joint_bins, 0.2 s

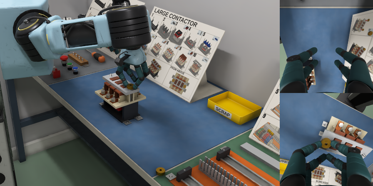R joints 116 48 -115 129 -83 71 127, 376 -134 138, 6 5 -100, -63 78 0, 18, tips 18 -18 130, 19 17 130, -19 5 126, -19 -6 126. L joints 130 35 -129 116 -65 66 81, 413 132 161, 0 0 -100, 96 28 0, 45, tips 19 31 131, 19 -30 131, -19 -30 131, -19 30 131. Torso joints 717. Base. Camera 9 -1178 681, 31 83 -47, 94 -34 3

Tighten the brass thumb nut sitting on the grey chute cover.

128 128 128 128 128 128 128 50 128 120 130 129 139 131 128 136 131 128 120 131 128 128 128 128 128 128 128 101 128 128 128 128 128 128 128 128 128 128 128 128 128 128 128 128
